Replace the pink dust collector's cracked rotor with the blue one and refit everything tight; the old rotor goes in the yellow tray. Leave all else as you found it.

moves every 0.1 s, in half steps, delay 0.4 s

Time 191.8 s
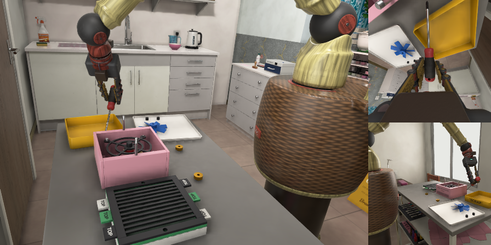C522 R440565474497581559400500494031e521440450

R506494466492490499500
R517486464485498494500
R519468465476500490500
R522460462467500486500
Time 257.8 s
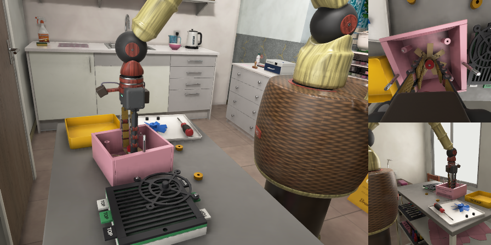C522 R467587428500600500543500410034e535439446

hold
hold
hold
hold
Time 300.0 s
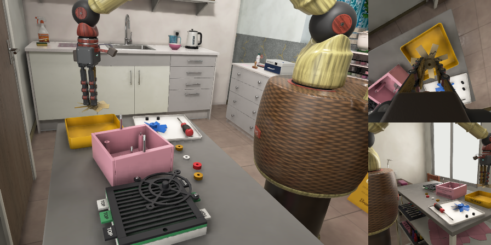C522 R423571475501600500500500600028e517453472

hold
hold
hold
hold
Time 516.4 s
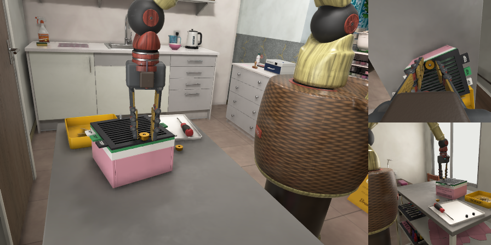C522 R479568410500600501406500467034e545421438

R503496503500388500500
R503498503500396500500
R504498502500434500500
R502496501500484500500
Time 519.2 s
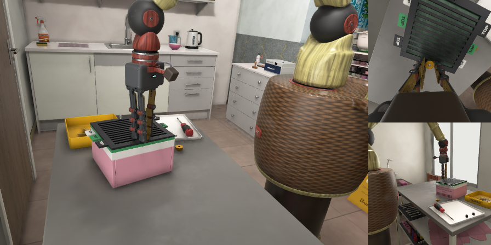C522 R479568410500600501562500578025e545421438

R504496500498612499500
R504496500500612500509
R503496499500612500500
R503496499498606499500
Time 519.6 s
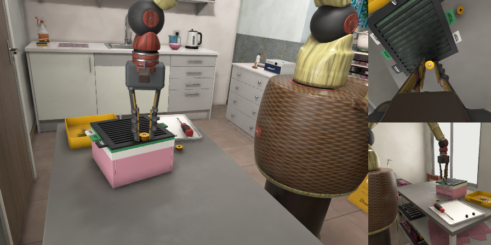C522 R479568410500600500600500505025e545421438

R502496501498566499500
R502496501498524499500
hold
hold
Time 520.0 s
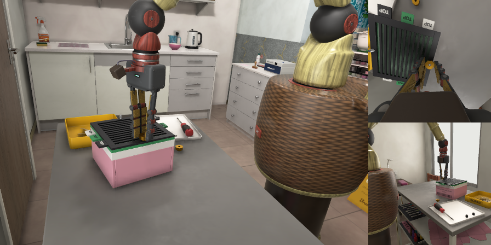C522 R479568410499600500571501430025e545421438

R503496503
hold
hold
R504498502500452500500
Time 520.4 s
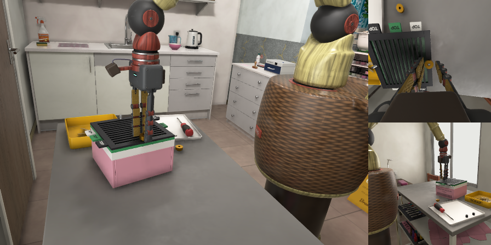C522 R479568410500600500555500417034e545421438

R503498503500406500500
R501496503500390500500
R501496503499388502500
R502496501499388502500
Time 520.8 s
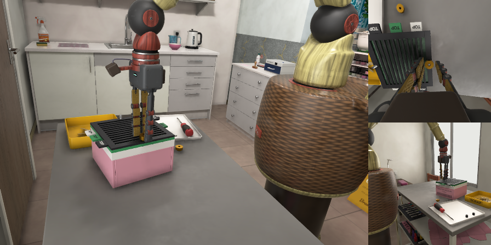C522 R479568410500600500559500419034e545421438

R504496502500388500500
R501496503500388500500
R501496503499388502500
R501496503499388502500
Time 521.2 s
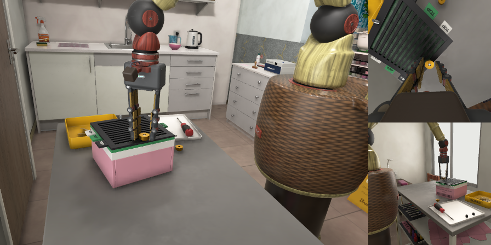C522 R479568410500600500599500489034e545421438

R504496502500388500500
R504496502500388500500
R501496503500388500500
R501496503500388500500
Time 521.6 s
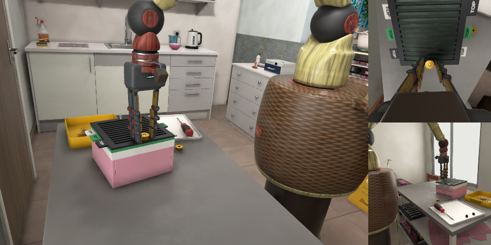C522 R479568410500600500574500567034e545421438

R501496503500388500500
R502496501499388502500
R502496501499388502500
R504496502500388500500
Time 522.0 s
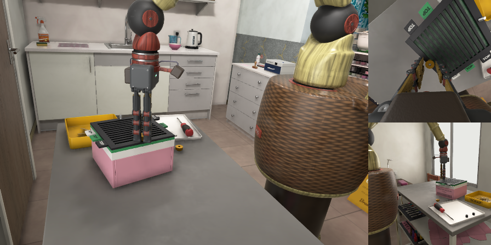C522 R479568410501600500499500600034e545421438

R503496503500388500500
R501496503500388500500
R501496503499388502500
R502496501499388502500
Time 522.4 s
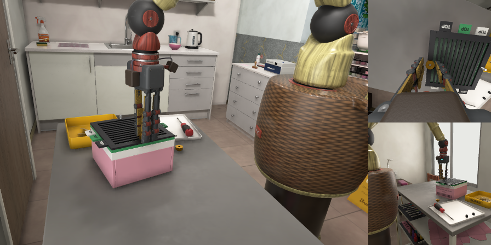C522 R479568410500600500425500566034e545421438

R504496502500388500500
R504496502500388500500
R501498503500388500500
R501496503499388502500
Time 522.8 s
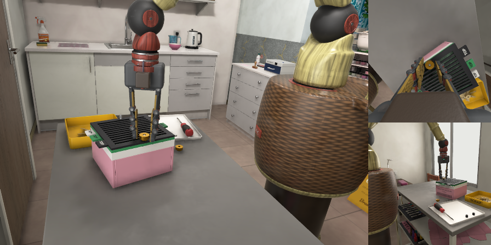C522 R479568410500600500401500488034e545421438

R501496503499388502484
R504496502500388500500
R504496502500394500500
R502496501500434500500
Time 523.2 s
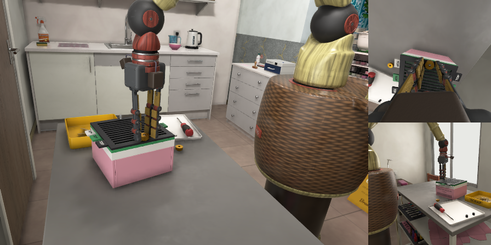C522 R479568410500600501443500418034e545421438

hold
hold
hold
R504498502500548500500
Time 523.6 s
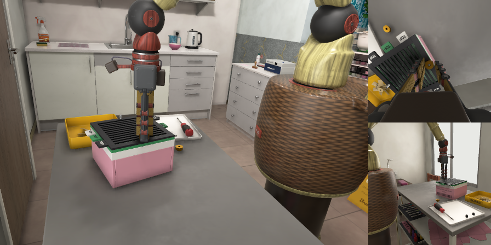C522 R479568410500600500518500402026e546421438

R504498502500596500490
R504498502500614500500
R504498502500616500500
R504498502500618500500
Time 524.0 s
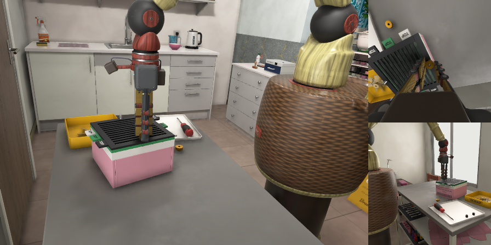C522 R479568410500600501517501402024e546421438

R504498502500612500500
R504498502500586500500
R504498502500556500500
R504498502498542499500
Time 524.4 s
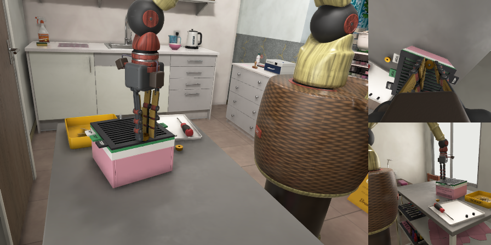C522 R479568410500600501438500421024e546422438

R504498502498540499500
R504498502500540500500
R504498502500546500500
R504498500500572500500
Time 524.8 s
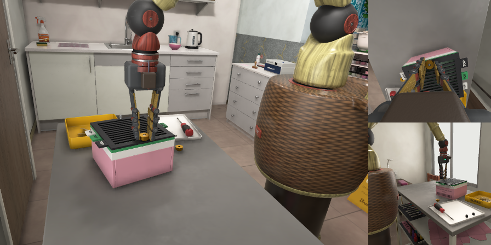C522 R479568410500600501406500467024e545422438

R504498500500600500500
R504498500498614499500
R504498500498616499500
R504498500500618500500
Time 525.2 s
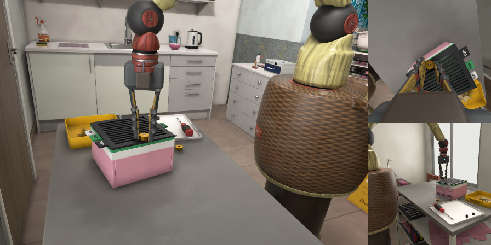C522 R479568410500600501400500501024e545422438

R504498500498618499500
R504498500498618499500
R504498500500618500500
R504498500498618499500
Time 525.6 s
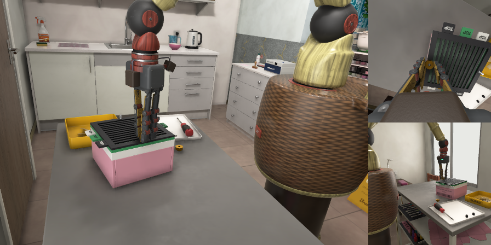C522 R479568410500600501433500575024e545422438

R504498500498612499500
R503498499500584500500
R503498499500556500500
R503498499498542499500
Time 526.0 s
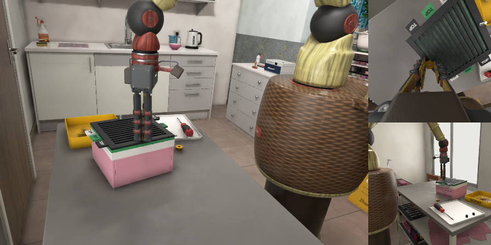C522 R479568410500600500515500599024e545422438

R503498499498540499500
R503498499500540500500
R503498499500544500500
R503498499500572500500
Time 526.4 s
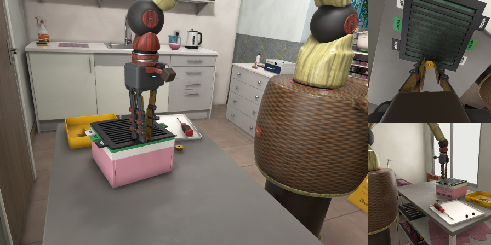C522 R479568410500600500565500576024e545422438

R503500499498596499500
R503500499498582499500
R501496503500462500500
hold
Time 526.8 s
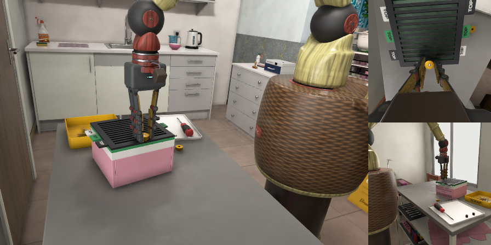C522 R479568410500600500587500550024e545422438

hold
hold
hold
R501498503500532500500
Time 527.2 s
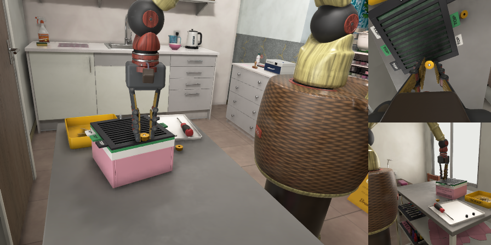C522 R479568410500600500594500535024e545422438

R502500501500558500500
R501500503500546500500
hold
hold
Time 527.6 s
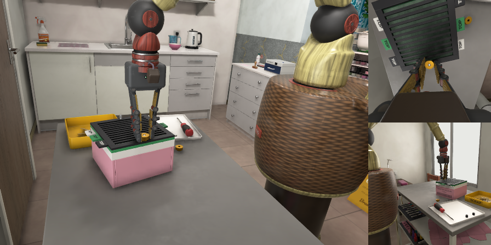C522 R479568410500600500593500537024e545422438

hold
R501500503500526500500
R501500503500544500500
R501500503500534500500
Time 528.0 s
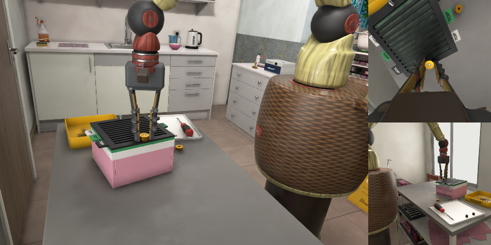C522 R479568410500600500599500512024e545422438

hold
hold
R501496503500500500500
hold
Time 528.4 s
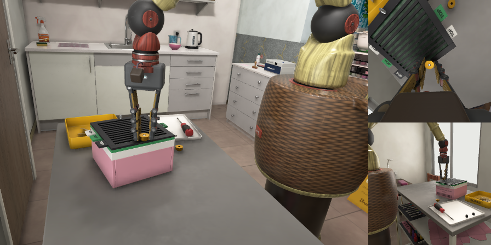C522 R479568410500600500600500494024e545422438

hold
hold
R503496503
hold
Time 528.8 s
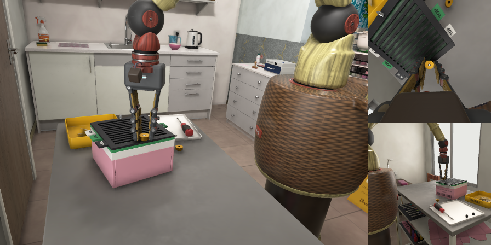C522 R479568410500600500600500492024e545422438

hold
hold
R503496503500500500510
hold
R503498503500502500500
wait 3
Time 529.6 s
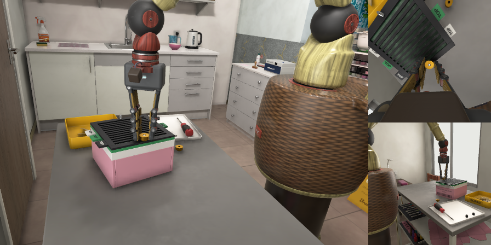C522 R479568410500600500600500492024e545422438

hold
R502496501
hold
hold
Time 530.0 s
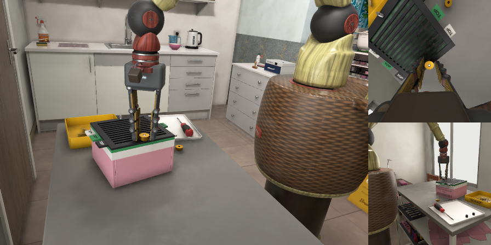C522 R479569410500600500600500491034e545422438

R501478503500498500500
R503462503500494500500
R508460512499482502500
R517472527500470500500
R526484547500456500500
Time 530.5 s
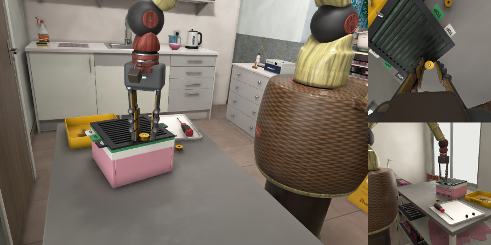C522 R479568410500600500600500491034e545422438

R535494566500444500500
R546498584500434500500
R551496592500428500500
R554496596500424500500
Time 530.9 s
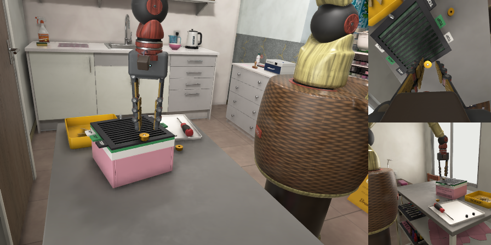C522 R481562414500600500600500508034e549417441

R553498593502424501500
R550500588502426501500
R545506581503428499500
R534518564503432499500
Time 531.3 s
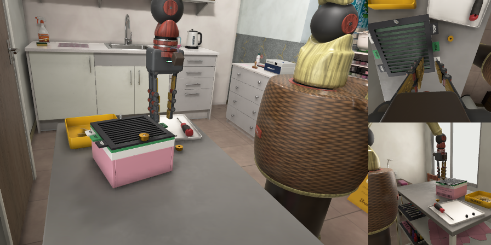C522 R490562432500600499583501555034e554412450

R526536547503434499500
R516558528502434501500
R511576515500432500500
R506590507500430500500
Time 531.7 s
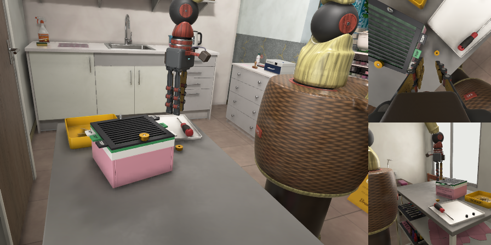C522 R500563451500600499542501591034e560408459

R501590503502432501500
R504574502502444501500
R506548502499460502500
R504522502499480502500
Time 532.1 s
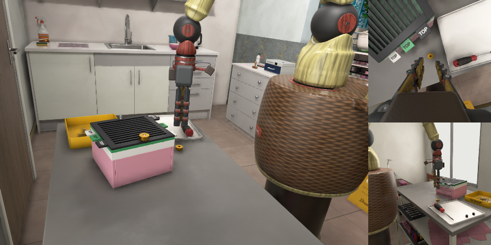C522 R503577456500600499492501600034e553414462

hold
hold
R501496503
R501500503
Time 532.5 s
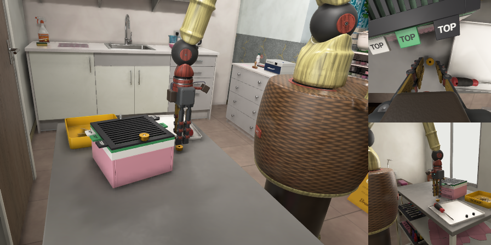C522 R503592456501600500457501590034e543425460

R503510503
R502522505
R502526505
R503524503499500502500
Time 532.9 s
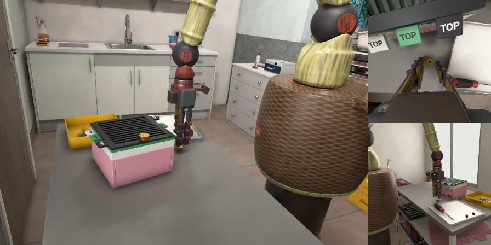C522 R503592456500600500456500590034e543426460

R504512502
R504502502
hold
R501496503500500500489
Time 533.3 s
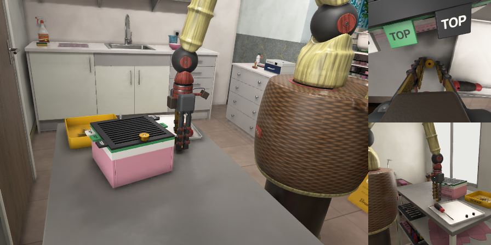C522 R503598456501600500456500590034e540430460

hold
hold
R502498501
hold
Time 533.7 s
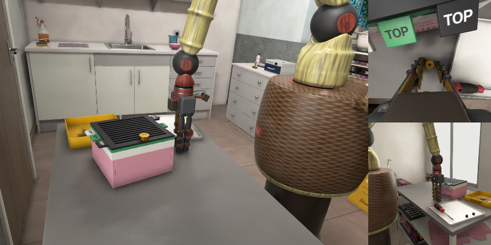C522 R503599456500600500456500590034e539431460

hold
R501496503500500500497
hold
hold
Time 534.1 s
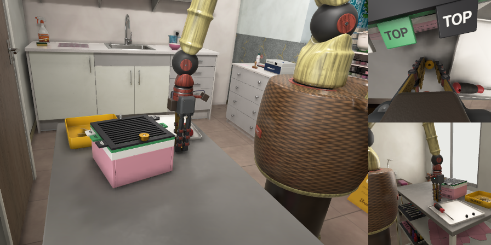C522 R503599456500600500456500590025e539431460

hold
R504476502500490500500
R504454502500476500500
R502426501499452502500
R502406501500430500500
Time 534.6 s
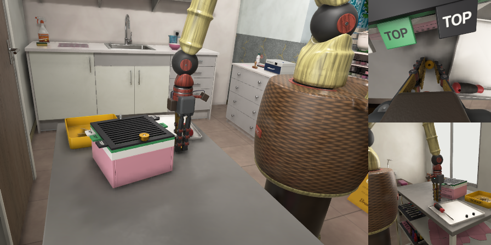C522 R503599456500600500456500590025e539431460

R501392503500418500500
R499392502500414500500
R490396498501410498500
R476404495501406498500
